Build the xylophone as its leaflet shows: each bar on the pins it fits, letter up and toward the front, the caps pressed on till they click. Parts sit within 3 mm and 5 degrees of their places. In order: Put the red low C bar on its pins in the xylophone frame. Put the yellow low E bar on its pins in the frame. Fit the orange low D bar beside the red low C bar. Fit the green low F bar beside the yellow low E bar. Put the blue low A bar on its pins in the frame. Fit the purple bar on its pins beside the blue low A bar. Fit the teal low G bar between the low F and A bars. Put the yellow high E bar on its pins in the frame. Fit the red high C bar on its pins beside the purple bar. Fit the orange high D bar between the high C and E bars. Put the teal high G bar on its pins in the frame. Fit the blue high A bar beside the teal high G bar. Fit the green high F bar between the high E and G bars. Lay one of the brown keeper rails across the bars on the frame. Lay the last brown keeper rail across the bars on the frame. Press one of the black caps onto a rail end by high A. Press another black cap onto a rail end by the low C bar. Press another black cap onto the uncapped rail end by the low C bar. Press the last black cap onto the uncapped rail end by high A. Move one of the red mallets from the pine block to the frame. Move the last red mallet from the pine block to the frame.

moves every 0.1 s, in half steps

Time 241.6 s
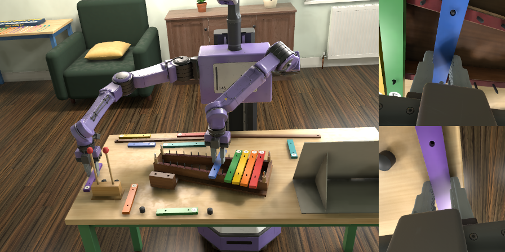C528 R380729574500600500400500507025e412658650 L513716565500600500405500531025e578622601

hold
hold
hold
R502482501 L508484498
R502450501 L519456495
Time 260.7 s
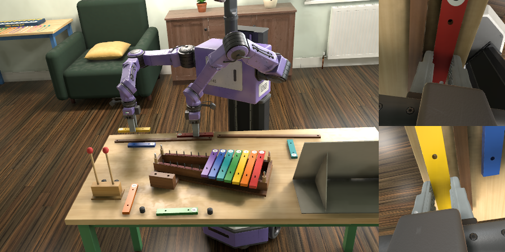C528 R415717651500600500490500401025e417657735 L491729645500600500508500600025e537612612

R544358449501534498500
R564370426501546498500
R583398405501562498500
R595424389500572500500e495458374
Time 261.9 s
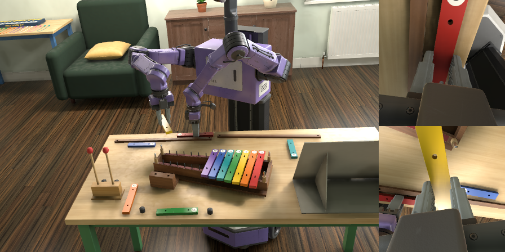C528 R462686597500600501403500477025e429636677 L491729645500600500508500600025e538612612

R612502373498584499500e617478383
R607528377498580499500e624502392
R591572396497568501500e611526410
R572606417496554500500e587552431
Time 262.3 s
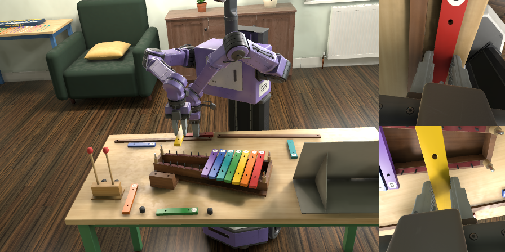C528 R478692578500600502402500520025e449634658 L491729645500600500508500600025e537612612

R545618447496534500500e551562456
R522606471496518500500
R507570488
R502538497498502499500
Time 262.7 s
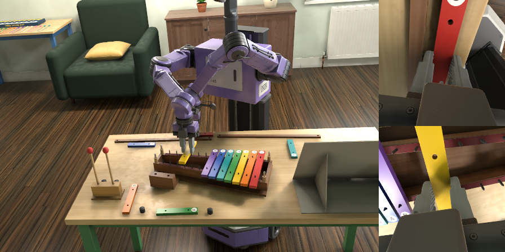C528 R483707573500600500405500531025e456643652 L491729645500600500508500600025e538612612

hold
hold
hold
hold
R496508500
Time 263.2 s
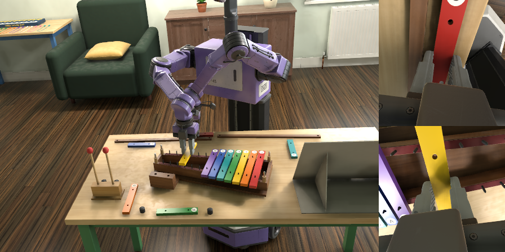C528 R483708573501600500405501531025e456644652 L491729645500600500508500600025e538612612

R493514500
hold
R497510501499500502500
R500514500
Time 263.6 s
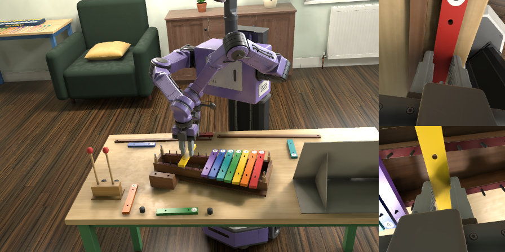C528 R482710573500600500405500531025e455645652 L491729645500600500508500600025e538612612

R500522500
R500532500
R500532500
R500524500
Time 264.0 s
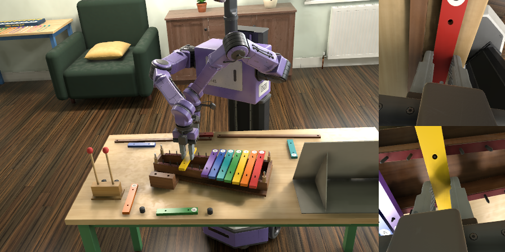C528 R482715573500600500405500531025e456646652 L491729645500600500508500600025e538612612

hold
hold
hold
R500500500500500500513
hold
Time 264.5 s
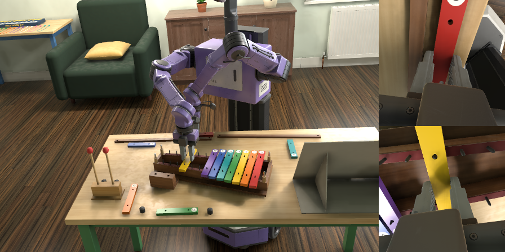C528 R482716573500600499405500531036e456647652 L491729645500600500508500600025e538612612

hold
hold
R496496502
R490476517
R478454541e450468531
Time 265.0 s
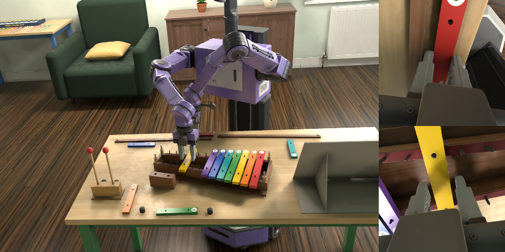C528 R482715574500600499405500531038e455646652 L491729645500600500508500600025e538612612

R459442578e413452561
R435444608e391448587 L503500499
R402448607503500499500e391458599 L507478492498506499500
R376452585 L514452480498516499500
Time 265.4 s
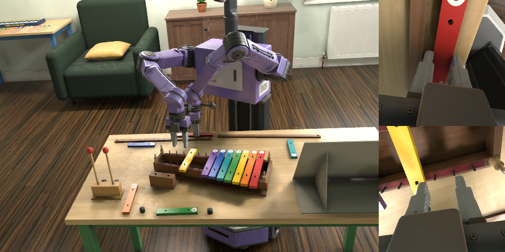C528 R472706588500600499405500531038e439638664 L491728645500600500508500600025e538612612

R356452543 L531434447500536500500
R349456509e461496547 L551432414500558500500e605486408
R362462486e482506519 L567440386501574498500e628502392
R388472478 L573448376499582497500e641516395
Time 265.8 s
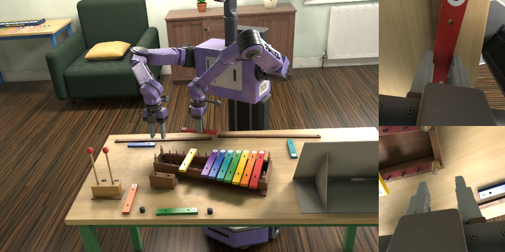C528 R449698593500600500405501531038e431636674 L498717634499600500535500594025e553609599

R428484484 L567452370498586499500
L555452370498588499500
L538452367498590499500
L523454365499590497500
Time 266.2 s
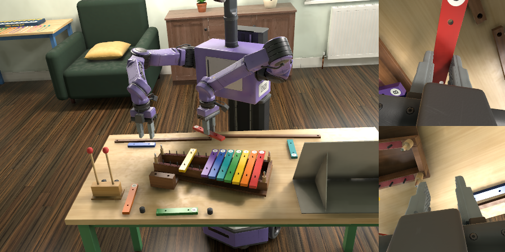C528 R440696591500600500405500531038e431637674 L507709612499600501576500566025e576614586

L502454362498590499500e571550463
L482454360498590499500e543550470
L465456359498590499500e512550475
L455466360498588499500e487548479
